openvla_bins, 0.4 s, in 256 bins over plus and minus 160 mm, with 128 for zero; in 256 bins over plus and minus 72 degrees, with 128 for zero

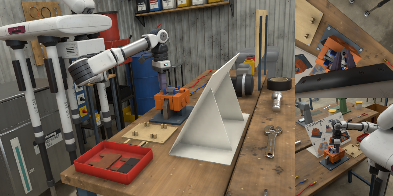R 71 -53 1108, 10 96 27, -32 -23 92, 16. Base. Camera 400, -11 -96 -28

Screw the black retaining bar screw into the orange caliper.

128 128 128 129 134 130 1 128 128 128
